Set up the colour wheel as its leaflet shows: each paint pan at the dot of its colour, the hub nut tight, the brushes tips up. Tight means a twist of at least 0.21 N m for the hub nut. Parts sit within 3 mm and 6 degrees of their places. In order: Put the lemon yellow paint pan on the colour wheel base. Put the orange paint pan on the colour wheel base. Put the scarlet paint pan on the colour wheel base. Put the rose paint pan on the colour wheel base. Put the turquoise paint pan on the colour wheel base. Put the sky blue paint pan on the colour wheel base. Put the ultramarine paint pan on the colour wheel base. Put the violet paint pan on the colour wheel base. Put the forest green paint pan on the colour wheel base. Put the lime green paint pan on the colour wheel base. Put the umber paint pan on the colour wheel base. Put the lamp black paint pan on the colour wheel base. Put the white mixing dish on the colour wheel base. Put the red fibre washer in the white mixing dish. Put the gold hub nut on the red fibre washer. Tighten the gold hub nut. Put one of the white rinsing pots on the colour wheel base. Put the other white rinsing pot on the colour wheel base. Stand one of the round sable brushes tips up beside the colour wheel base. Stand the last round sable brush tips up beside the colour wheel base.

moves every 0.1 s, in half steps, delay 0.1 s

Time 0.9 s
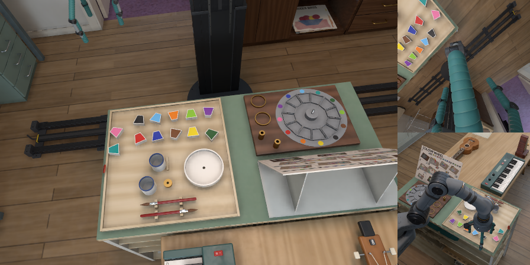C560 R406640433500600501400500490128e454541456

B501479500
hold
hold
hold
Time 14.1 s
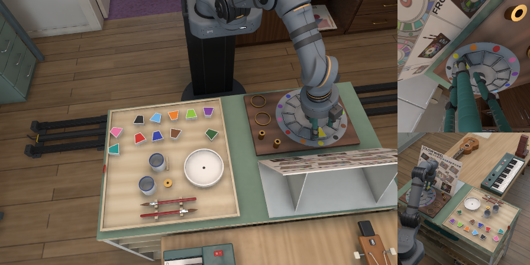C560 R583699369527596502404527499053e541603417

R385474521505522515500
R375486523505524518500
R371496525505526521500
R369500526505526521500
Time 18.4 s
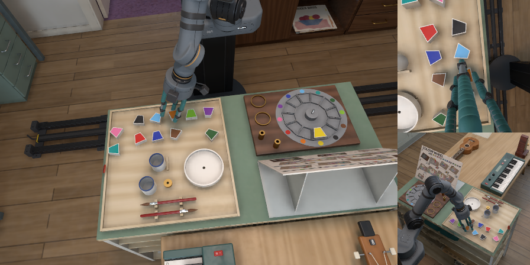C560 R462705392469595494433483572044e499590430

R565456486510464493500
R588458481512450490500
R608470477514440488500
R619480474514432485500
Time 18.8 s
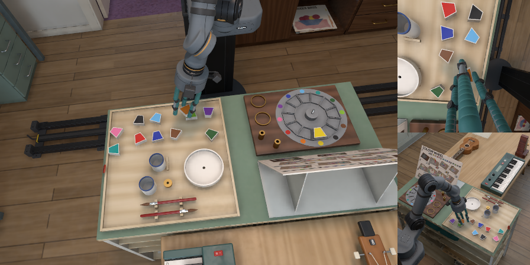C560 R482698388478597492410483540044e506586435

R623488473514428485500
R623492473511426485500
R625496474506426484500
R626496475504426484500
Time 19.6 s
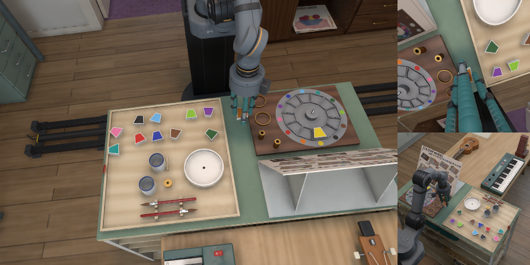C560 R530695378503599490418496443044e519587432

R621498475491426486500
R618500476490426488500
R615502476487430488500
R612504476485434489500
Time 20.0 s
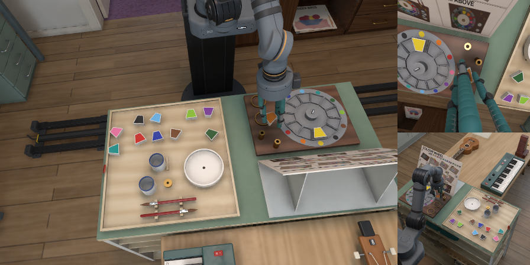C560 R558696372518598488464496407044e525591427

R605512478484440491500
R595520479484448491500
R579524483486458492500
R562522486488468495500
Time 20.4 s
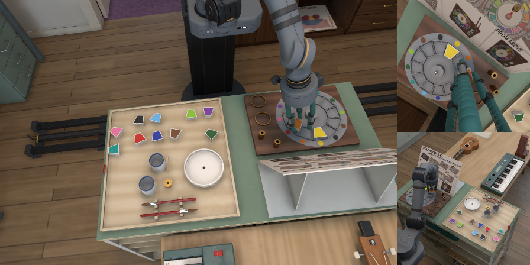C560 R577700369527595487499487401044e533597422

R544518491493478496500
R528512493496486496500
R514506497497494497500
hold
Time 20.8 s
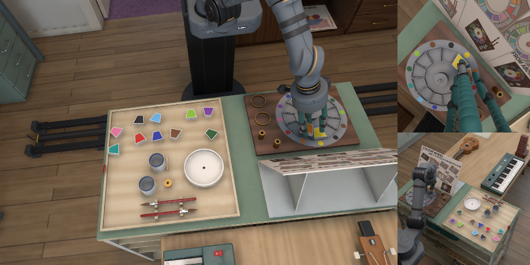C560 R582702367530595487507484401044e536600419

hold
hold
R499506499
R499512501499500501500
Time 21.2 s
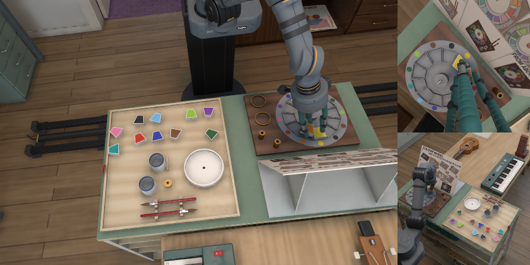C560 R582703367530595487507484402044e536600419

R499518501
R500520503499502501500
R499516501
R500510500500500500510
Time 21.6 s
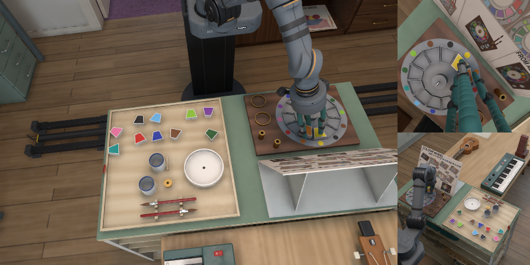C560 R582706368529595486507483402044e537601419

R500504500501500501509
R500498500
R500498500500500500500
hold
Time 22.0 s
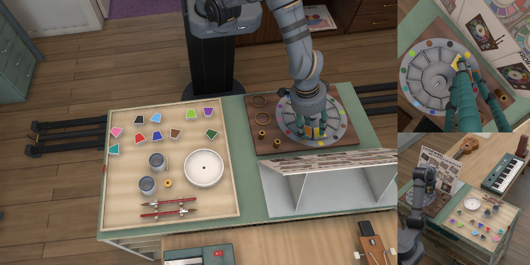C560 R582706368528595486507484402053e537601418

hold
hold
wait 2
R499492499
R494484500500502500500
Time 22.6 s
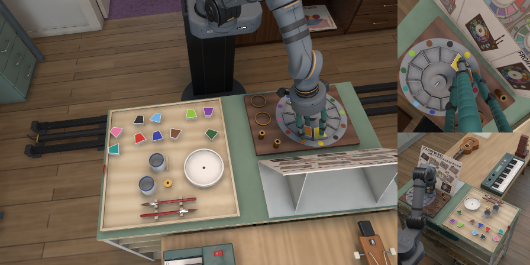C560 R582706368529595486507484402053e537601419

R479474499501508501500
R459466500506516503500
R432460500509528502500
R409462501510538504500
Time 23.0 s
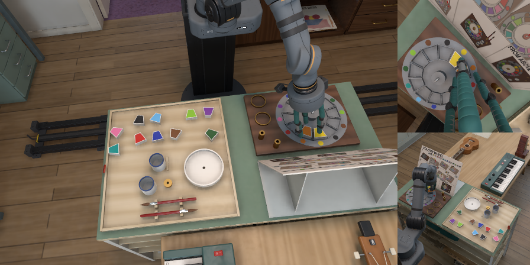C560 R575700368526595486498486401053e532596422

R391472503512546505500
R381484502512550508500
R376494502512552508500
R374500501510552507500
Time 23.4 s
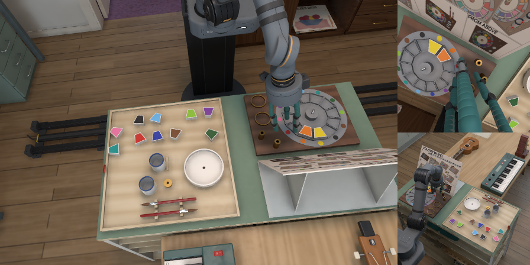C560 R548695368517598485460493408053e521591426

R371502501509554508500
R371502501506554508500
R374502501506554508500
R374502501503554508500
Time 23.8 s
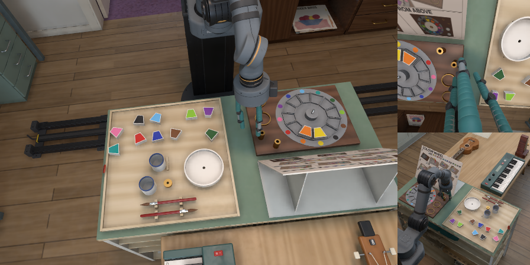C560 R521695368506599486428495431053e511589427

R373502502503554508500
R373502502500554508500
R371504501498556509500
R374504501498556509500
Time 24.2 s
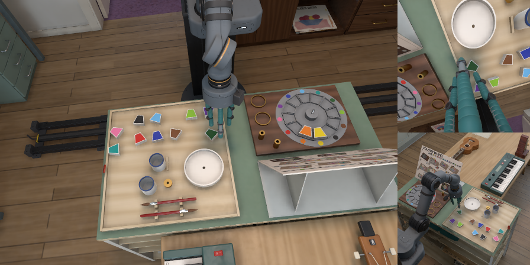C560 R497695368497599485409491461053e502589427

R374504501498556509500
R374504501495556509500
R374506501492556509500
R374506501489556509500
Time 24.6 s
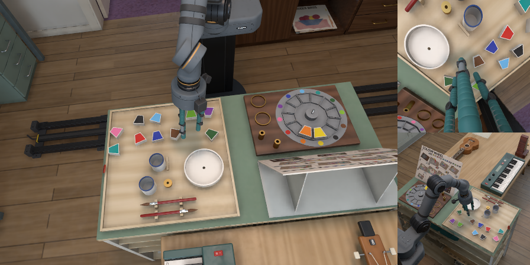C560 R471696369486598486401486502053e492591425

R380508500490552507500
R388512500490546507500
R398520501490540507500
R409526501490532507500
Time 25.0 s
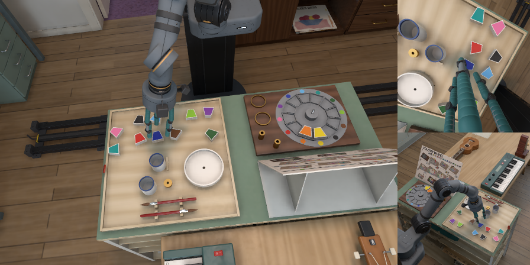C560 R446698369476596486409483539053e482595423

R426526500492526506500
R439524498493520505500
R457518499494514503500
R474510498497508503500
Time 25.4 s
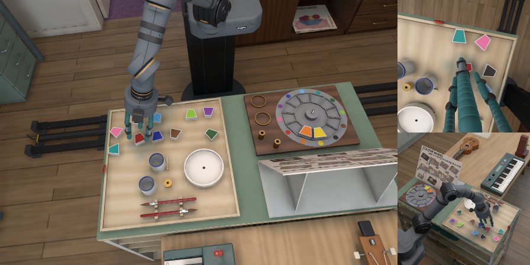C560 R430704369471595486419483556053e475599420

R490504499497504503500
hold
R500500500
hold
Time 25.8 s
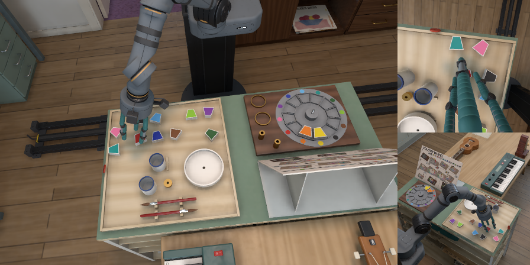C560 R428705369470594486421483558053e475599420

hold
R500506500501500499500
R500514500
R499522499
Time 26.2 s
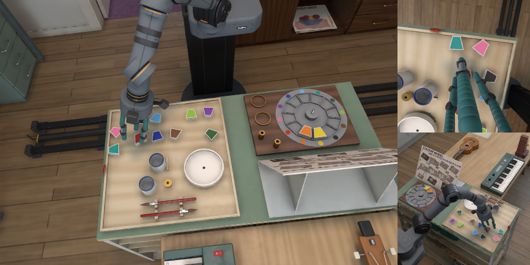C560 R428706369470594486420483558053e474600419

R499524499
R500518500
R500510500500500500460
R500502500500500500460
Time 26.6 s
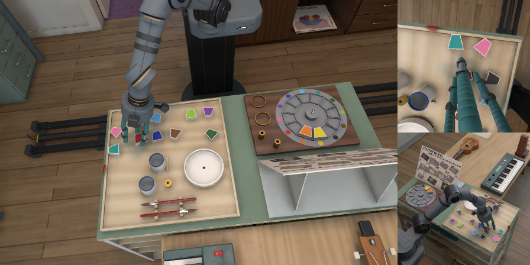C560 R428710369470594486420483558052e474602417

R500498500500500500460
R500498500500500500460
R500500500500500500490
R500500500500500500490
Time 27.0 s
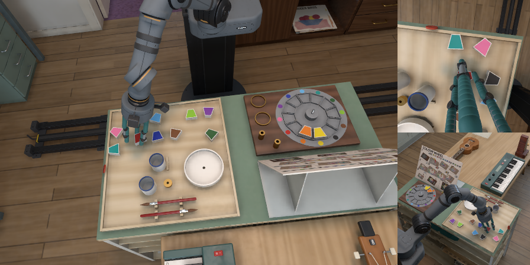C560 R428710369470594486420483558044e474602417

R500500500500500500490
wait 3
R503492500
R506484500
R521472501500506497500
R541462503500512497500
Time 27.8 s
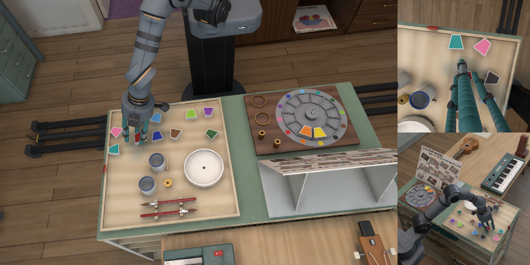C560 R429708369470595486421483559044e475600419

R570458504500518497500
R594460505501524496500
R609468506503530494500
R619478507503534494500
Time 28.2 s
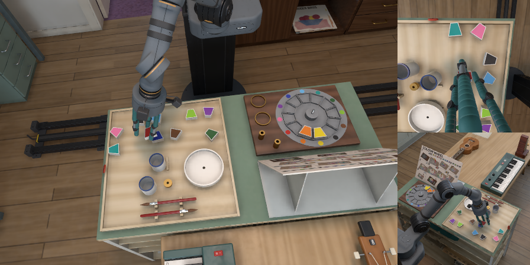C560 R445699370471595490430486570044e489595421

R625488506503536494500
R629494508503536494500
R629496508501536496500
R628496506501536496500
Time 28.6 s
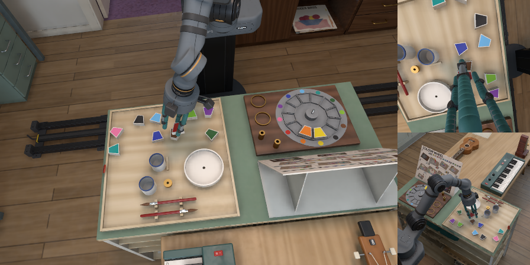C560 R472696372473596498451488586044e505594421

R626496508503536497500
R626496508503536497500
R626498508501536499500
R626500508503536500500
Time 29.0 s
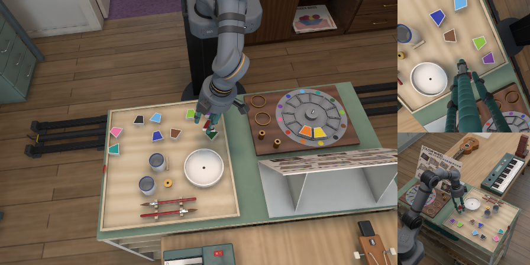C560 R499695373475597506476488596044e520596420

R628500506503536500500
R628500506503536500500
R626500508504536501500
R625500509504536501500
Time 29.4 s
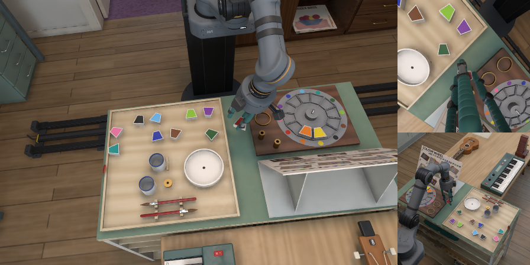C560 R526695375477596515503486599044e535602417

R621504508503536503500
R615510508503532503500
R604516506503528503500
R594522505501524501500
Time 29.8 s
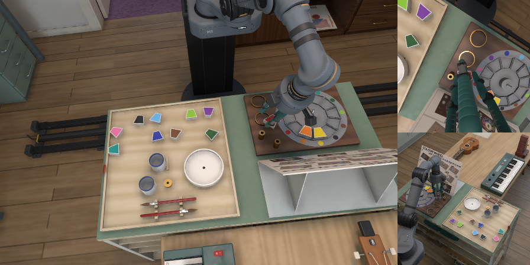C560 R552696377478595523529484594044e548613412

R578524504501520501500
R561524502501514501500
R541518500500510500500
R524512500
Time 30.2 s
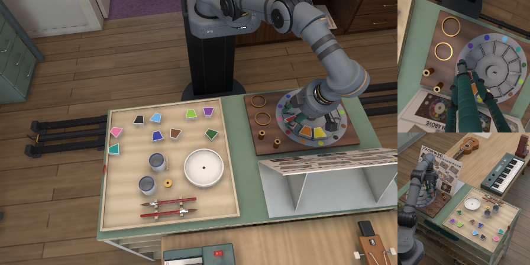C560 R568701378480594527542484589044e556625410

R511506500
R503502500
R500500500500502500500
hold
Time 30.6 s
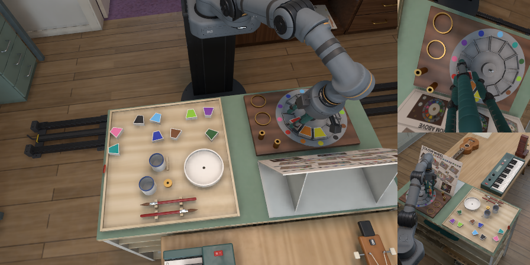C560 R570702378480594526543484589044e557626410

hold
R499504499
R498508496
R497514494499500501500
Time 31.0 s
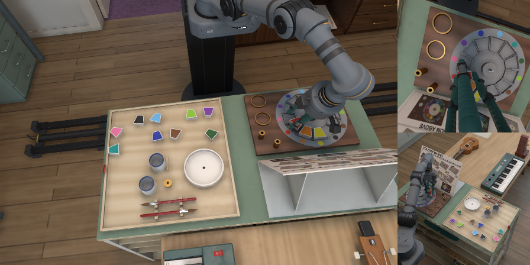C560 R570703378481594527544484589044e557626409

R498518496
R500516497
R500510500500500500510
R500504500500500500509
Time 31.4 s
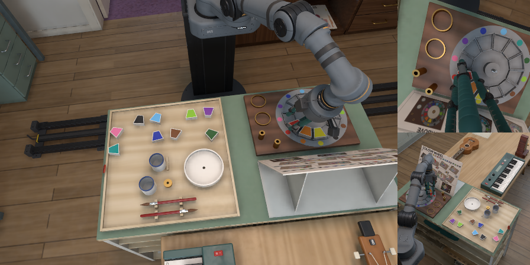C560 R570706377480594526544485589044e557628409

hold
hold
hold
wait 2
R497492500
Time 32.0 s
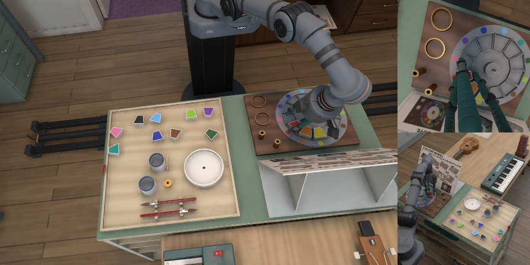C560 R570706377480594526544485589053e557628409

R494484500
R479474499499494499500
R460466499498486496500
R433462498498476493500
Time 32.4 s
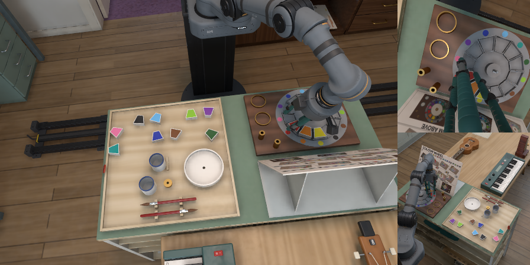C560 R565701377480595524539485591053e554621411

R408462499497468492500
R392470499497462492500e440424535
R384480499497458492500
R381490499495456493500
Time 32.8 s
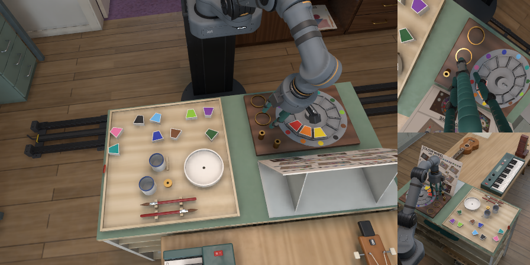C560 R543695377481597517511485598053e541605417

R378496499497456494500
R375500499496456496500
R375500499496456496500
R375500499497456497500
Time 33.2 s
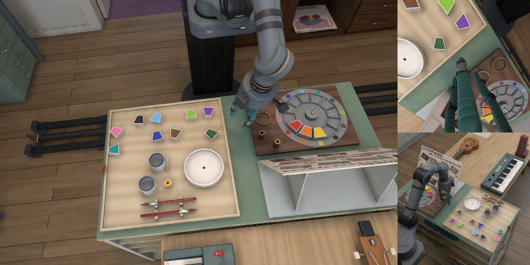C560 R517695376482598507478489597053e526595423

R375500499496456499500
R377500498496456499500
R378498499496456502500
R377500498496454502500
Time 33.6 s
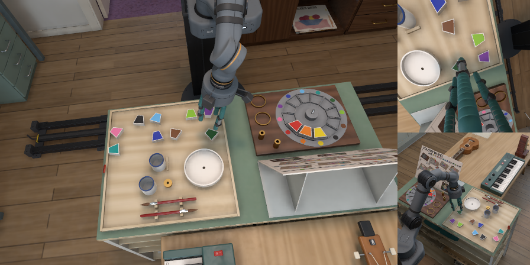C560 R490695376482598498447492584053e511591426

R375502499496454502500
R375504499494454503500
R377504498494452503500
R378504499495452506500
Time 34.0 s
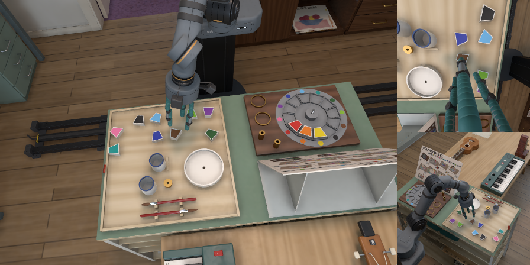C560 R464696376483598489421493561053e494590429

R375504499495454506500
R377504501495454509500
R378504499495454509500
R387508499495458509500
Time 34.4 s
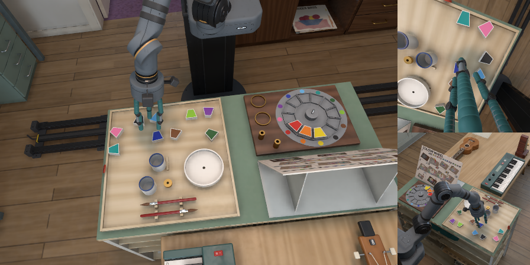C560 R437697376484597480405490531053e476591430

R394514500495462509500
R404520498495466509500
R415524498495472506500
R429524500496478504500
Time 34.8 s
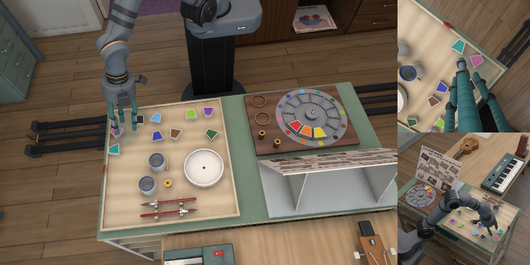C560 R414701376485595473401486505053e459596431

R442522501497482506500
R460516499497488506500
R474510498497492503500
hold
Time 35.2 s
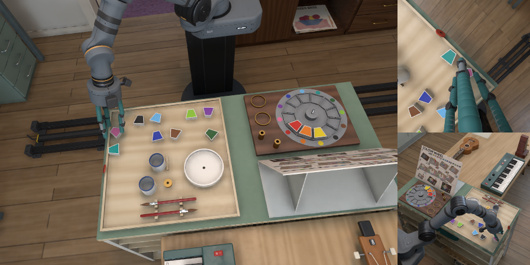C560 R406704376485594471401483496053e450599431

hold
hold
hold
R500508500
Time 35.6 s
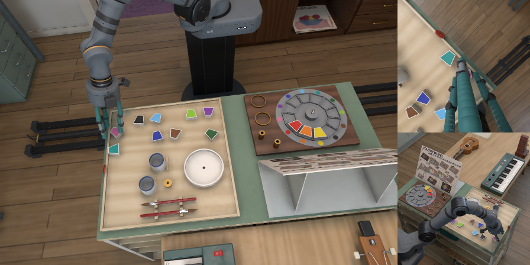C560 R407704375485594470402483496053e450599431

R499514501
R501520501501498499500
R501522501
R500516500
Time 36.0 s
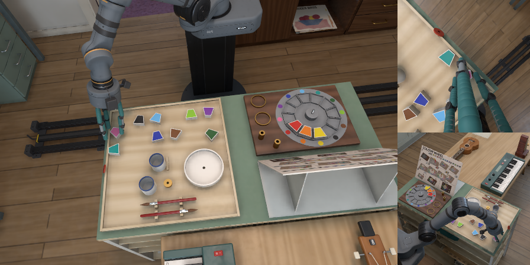C560 R407708376486595471401484495053e449601430

R500510500500500500460
R500502500500500500460
R500500500500500500460
R500498500500500500460
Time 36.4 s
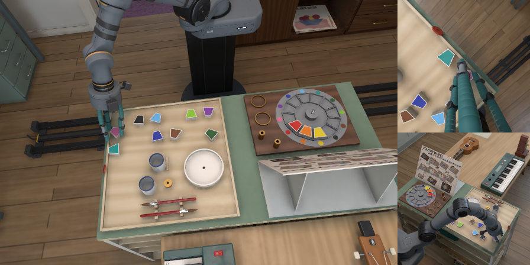C560 R407709376486595471401484495045e448602430

R500498500500500500490
R500498500500500500490
R500500500500500500490
hold
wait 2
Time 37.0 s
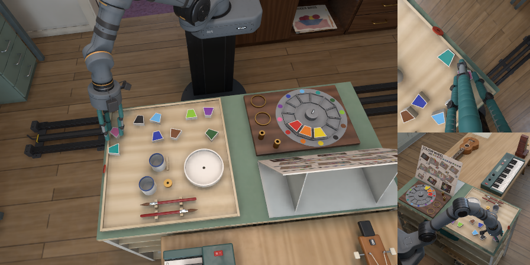C560 R407709376486595471401484495044e448602430

R501494501500502500500
R507486501501504499500
R526478502501510496500
R547474502503520494500
R575472504504534490500
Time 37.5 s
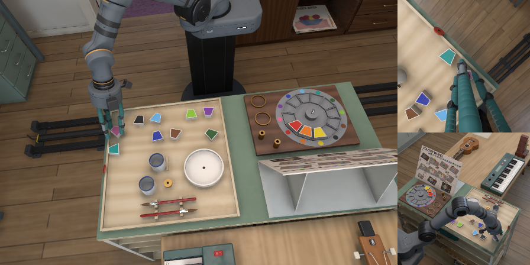C560 R410706376486595472401486501044e453598430

R601476506507544487500
R618484508508552486500
R628490509509558484500
R631494509508560486500
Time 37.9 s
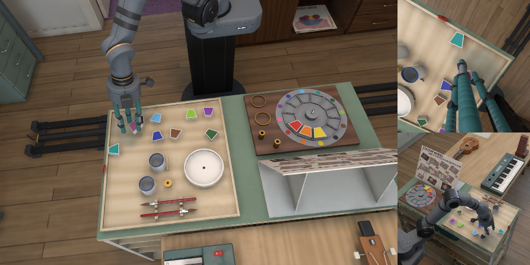C560 R432701377487597480406494534044e472593429

R631496509509560487500
R632498510510558490500
R631498509511558491500
R631498509510560493500
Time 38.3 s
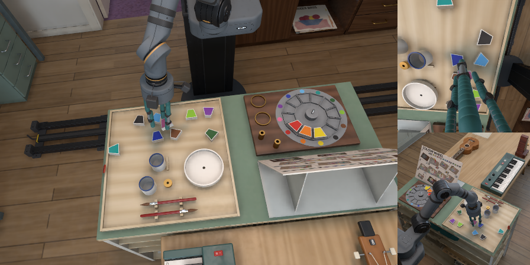C560 R460700380489599491429499571044e491591427

R631496509508560494500
R631496509510560495500
R631496509510562495500
R629498508510562498500
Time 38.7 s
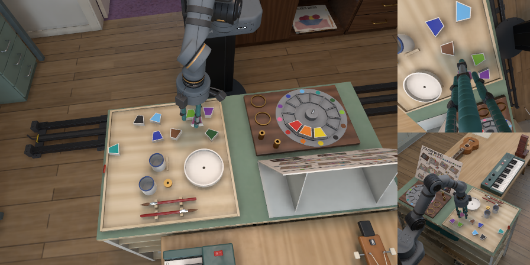C560 R488699382490599502468495594044e508591426

R631500509511562500500
R631498509511562502500
R629498511510564504500
R629498511512562505500
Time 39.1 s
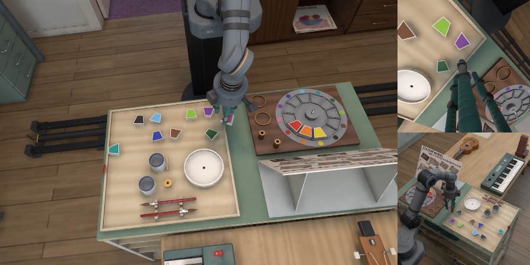C560 R515699383492599514514488598044e523595423

R628500509513562507500
R623500508512558508500
R618502508510554510500
R609504508509546508500
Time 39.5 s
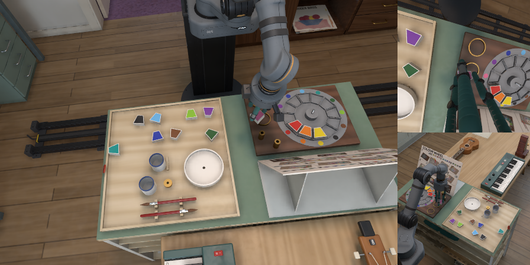C560 R545699386494596526560483578044e538603418

R599508507507540507500
R582508505506532505500
R564508505506526505500
R545506504504518504500
